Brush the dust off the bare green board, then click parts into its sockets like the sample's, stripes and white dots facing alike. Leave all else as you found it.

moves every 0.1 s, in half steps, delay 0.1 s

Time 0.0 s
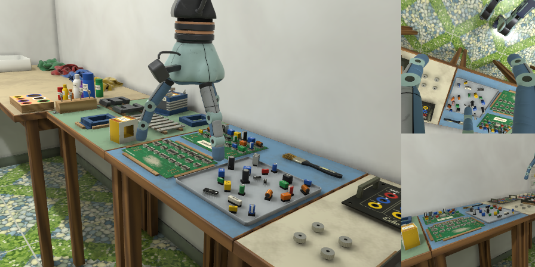C518 R498546390500600500451500587142t500418647i571541647m429541647e423443376

hold
B504501500
B514502500
B527504500
B540506501
B550508501
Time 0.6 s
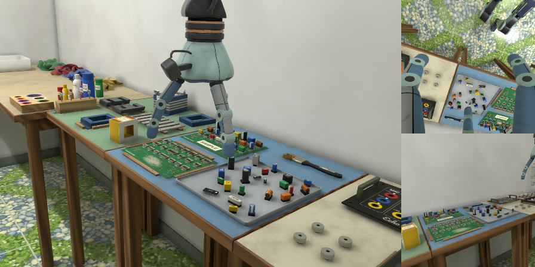C518 R506546396501600501451500587142t500418647i571541647m429541647e431443382

B557509501
B560509500
B560509501
B556509501
B548508501
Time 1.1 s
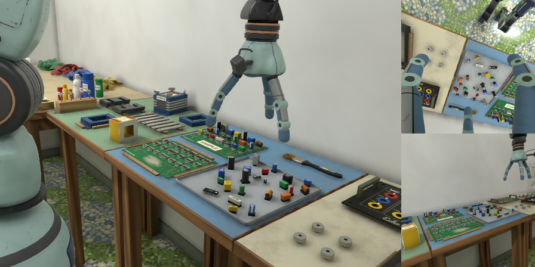C518 R532546417500600500451500587142t500418647i571541647m429541647e456443402

B538506500
B526504500
B512502500
hold
hold
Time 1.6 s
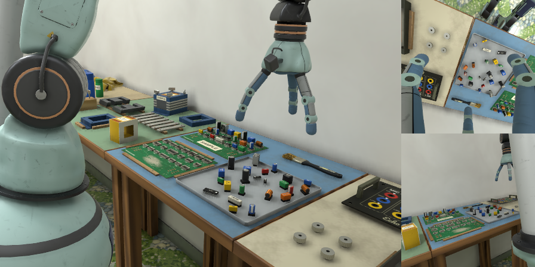C518 R541546424500600500451500587142t500418647i571541647m429541647e466443410

hold
hold
hold
hold
hold
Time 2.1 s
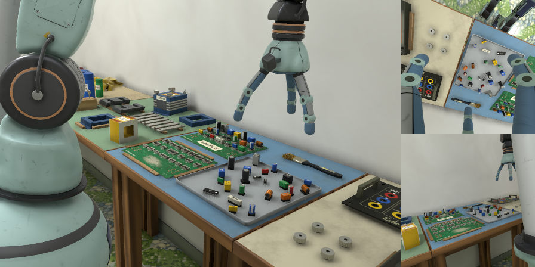C518 R541546424500600500451500587142t500418647i571541647m429541647e466443409

hold
hold
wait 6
R506504509500506500500t500502500i498499500m502499500
R514508520500512500500t500512500i490494500m510494500
R524516532500520500500i490494500m510494500
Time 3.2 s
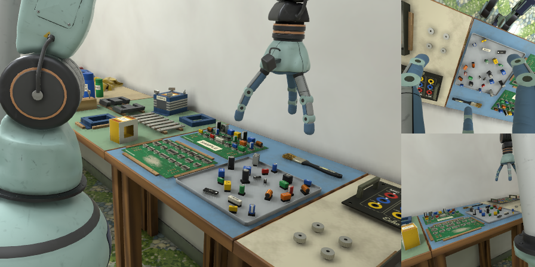C518 R542547426500600500455500589139t500422647i567539647m433539647e468443410

R532522543500528500500t500510499i491495499m509495499
R542526555500534500500t500507499i491495499m509495499
R548530565500540500500t500506500i490495500m510495500
R550532566500544498500t500506500i489494500m511494500
R553534568502546498500t500506500i489494500m511494500
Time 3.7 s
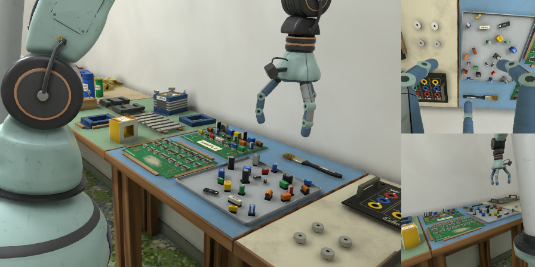C518 R554554441500600500488500599106t500436647i551530647m449530647e482451417

R551532568502544500500t500507500i490494500m510494500
R551532568500544500500t500508500i490494499m510494499
R553534570500544498500t500508500i490494495m510494495
R553534570502544498500t500509500i490494491m510494491
R551532568502544498500t500509500i488493487m512493487
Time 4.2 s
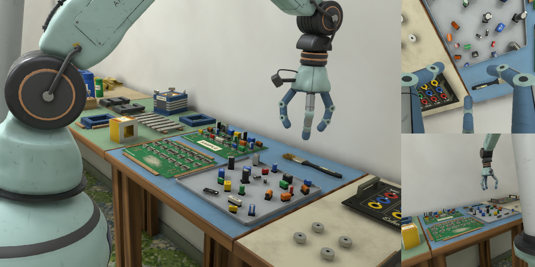C518 R568563461500600500530500595072t500448646i535520642m465520642e497465428

R550532566502544498500t500511496i489494491m511494491
R550536566502544498500t500512492i490494495m510494495
R548538565502542500500t500512489i497498498m503498498
R543540559502538500500t500513490i496497499m504497499
R540544554500534498500t500510494
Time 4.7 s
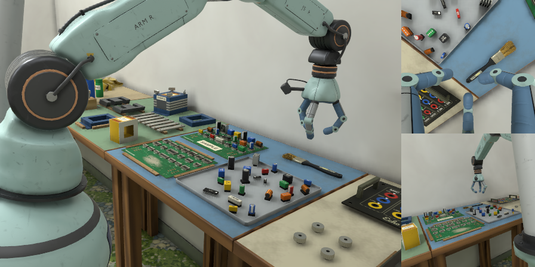C518 R581573478500600500565500576042t500467636i523513632m477513633e509486438

R535548547500530498500t500508497
R529552539502526498500t500505499
R521552525502516498500t500496502i495498498m505498498
R513554516502510500500t500494501i499500500m501500500
R505544507t500502500i500500501
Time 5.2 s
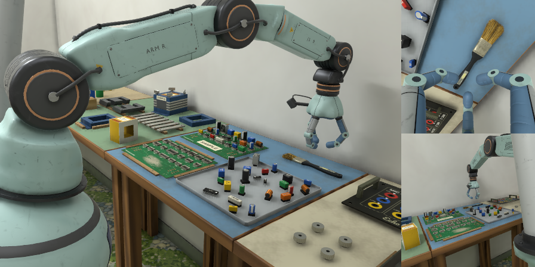C518 R588587488500600500579500562033t500471634i519511631m481511631e515506444

R502530502i502501501m498501501
R500514500t500506499
Rt500502499
hold
hold
R502512500t500502499i497498499m502499499
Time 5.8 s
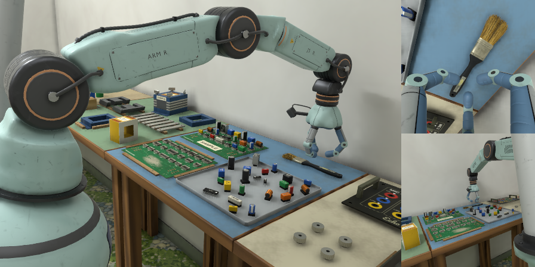C518 R588591488500600501579500561032t500476633i521512633m480512632e515508445

R502526502498502498500t500507497i491495495m508495495
R502538502t500503499i496498498m504498498
R502540502t500507497i491495495m510494495
R502538500t500497502i504502503m497502503
R500530500t500497502
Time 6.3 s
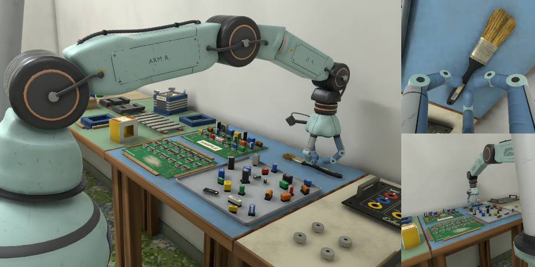C518 R588599488501600499580500561016t500482630i513508629m487508628e516515446

R500518500
Rm492504506
Rt500505501i497498501m502499502
Rm503498501
R500506500t500505501
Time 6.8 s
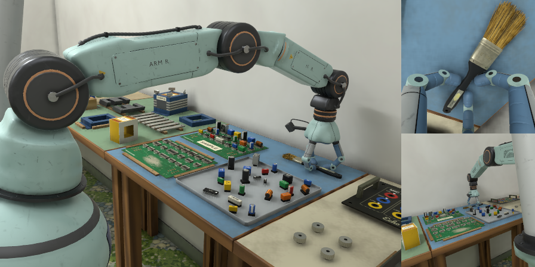C518 R588602488501600500580500561023t500481632i517509632m483510632e516516446

Rt500499500i496498500m504497500
Ri496498500m504497500
Ri496498500m504497500
Ri496498500m504497500
Ri501500500m504497500
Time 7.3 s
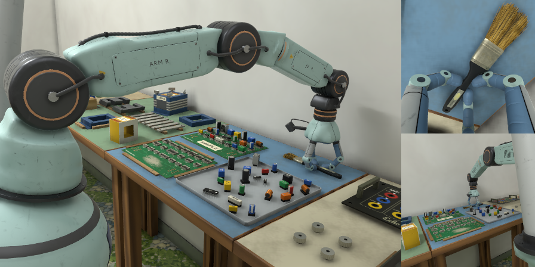C518 R589602488501600500580499561017t500480632i512507632m486508632e516515446

Rm504497500
Rt500501500i499500500m500499500
Rt500506497i492495495m506496495
Rt500511494i485491490m513492489
Rt500515491i483489486m517489485
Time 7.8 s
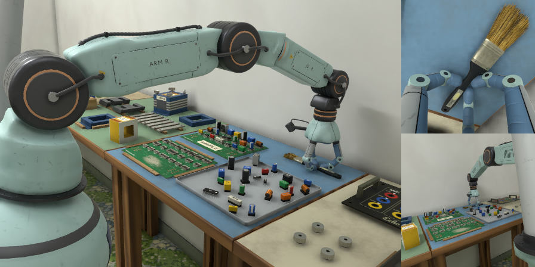C518 R588602488501600499580500561012t500481631i509506631m490507631e516516446

Ri488491489m513490489
Ri489491490m511490490
Rt500514493i489490490m511490491
hold
hold
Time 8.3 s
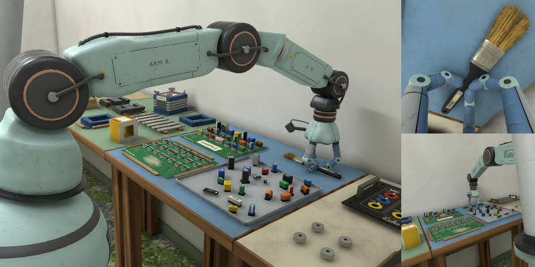C518 R588602488501600499580500561007t500482631i506506630m494506629e516516446

Rm510489490
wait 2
R500500502
R500494502t500514492i489489489m509488490
R502482500
R500466500
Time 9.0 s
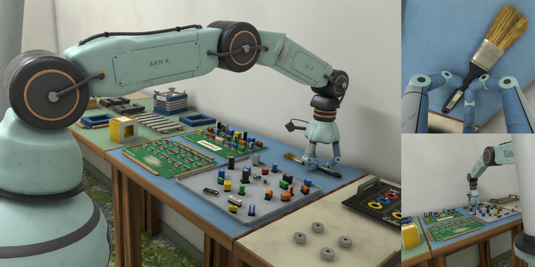C518 R588600488501600499580500561007t500482631i506505630m494506630e516514446

R496448501
R488434500500500498500
R465432500495500497500
R440440503491500495500t500514491m508487491
R418460505488500492500
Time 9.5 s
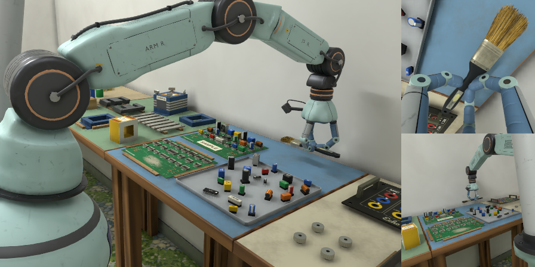C518 R581585488504600497580499561007t500482631i506505630m494506630e510495445

R403474505486498490500
R395482504484498491500
R391488505484500491500
R395490504484500491500t500515490i490488489m507487491
R395488504484500491500
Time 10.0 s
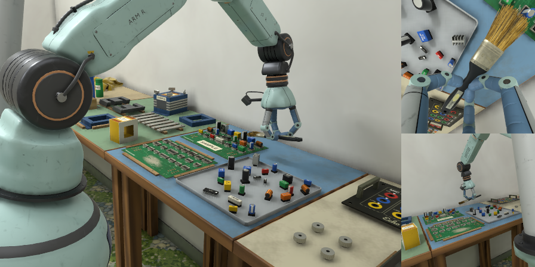C518 R553580489514598483579499561007t500482631i506505630m494506630e492473447

R393488505484500491500
R393488505484500491500
R395490504484500491500
R395490504484500489500
R395488504486500488500
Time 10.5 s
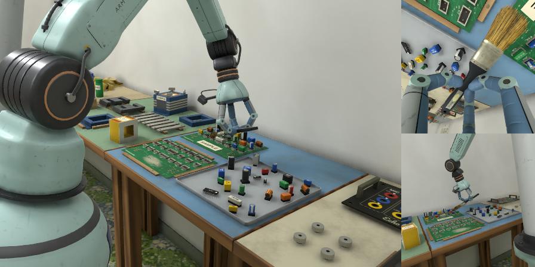C518 R525577489525592470579499562007t500482631i506505630m494506630e477464450

R393488505486500490500
R395490504484500491500i491488490m506487492
R397492504484500491500
R395490504484500491500
R393490505486500490500
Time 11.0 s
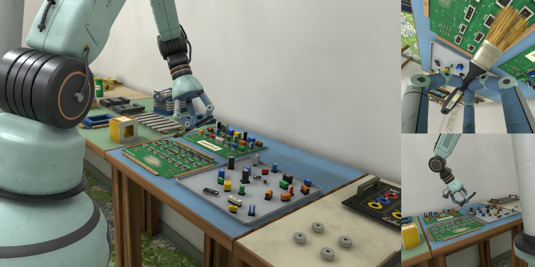C518 R496574489535584458578499562007t500482631i506505630m494506630e463461455

R399498504486500490500
R411508504486500492500
R436526503491500494500t500515489i492488490m505486492
R464542500495502497500
R487550494
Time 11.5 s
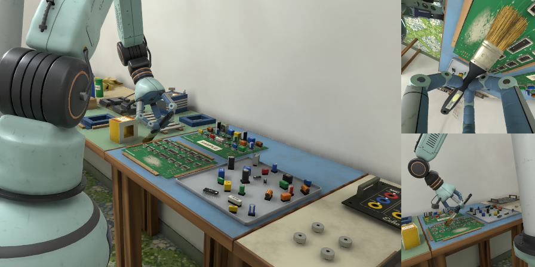C518 R475578490541577450578499562007t500482631i506505630m494506630e453465464

R503548491498500502500
R508540490
R508530490
R505514493i493488490m504486493
R502504498
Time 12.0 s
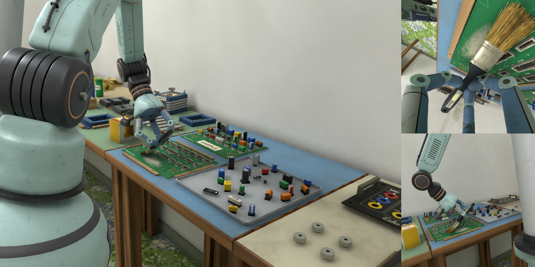C518 R477587487540576450578500562007t500482631i506505630m494505630e455470468

hold
hold
R500500486
R501500471
R514500463
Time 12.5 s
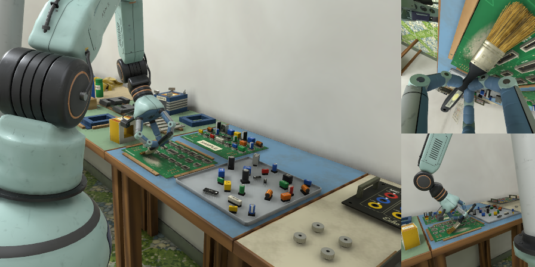C518 R477587484540577450578500562007t500482631i506505630m494505630e455469466

R527500459500502500500
R533500458t500516489i494487491
R535498457
R535498457
R533500458
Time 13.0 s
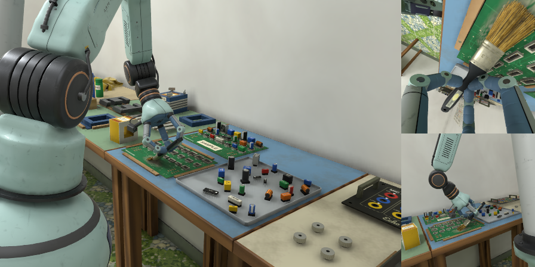C518 R486587473539577450579500562007t500482631i506504630m494505630e460465461

R531500458
R533500458m503487494
R533498458
R529494460
R521480472
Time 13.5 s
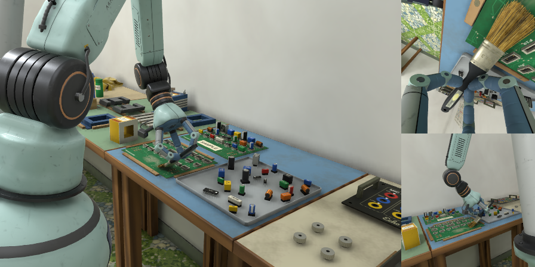C518 R494587462540577450579500562007t500482631i506504630m494505630e465461455

R510468488
R488470514
R466482539
R450494562
R438500576
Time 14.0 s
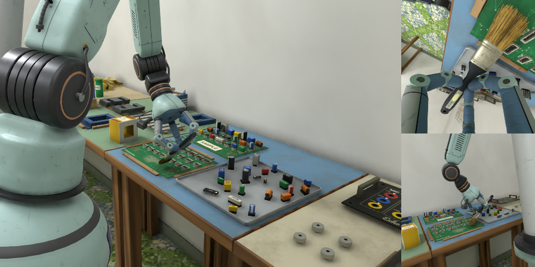C518 R489581467540577450579500562007t500482631i506504630m494505630e461459454

R434500583
R435502581
R448508562
R461514545
R483524519
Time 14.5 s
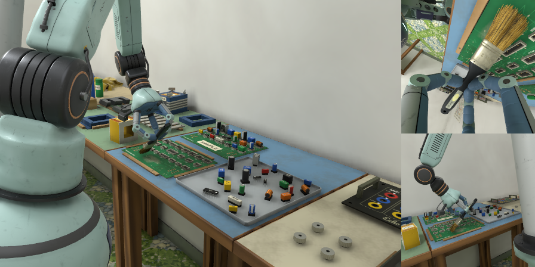C518 R474582486540576449579500562007t500482631i506504630m494505630e453466465

R503532495
R519524478
R527512467
R531504460
R533500458
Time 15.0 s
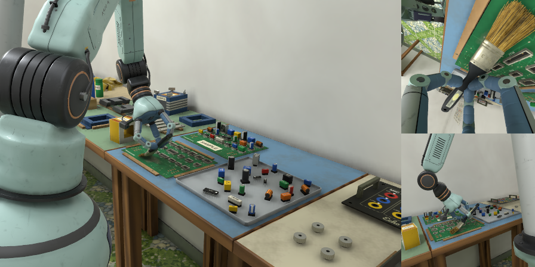C518 R478587480540577450579500562007t500482631i506504630m494505630e456467464

R535498455t500516488i494487491
R533500458
R533500458
R533500458
R533500456
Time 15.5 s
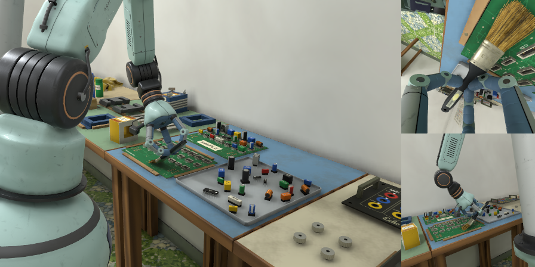C518 R488587468539577450579500562007t500482631i506504630m494505630e462463459

R533498458
R529490460
R525482467
R512474486
R497472505
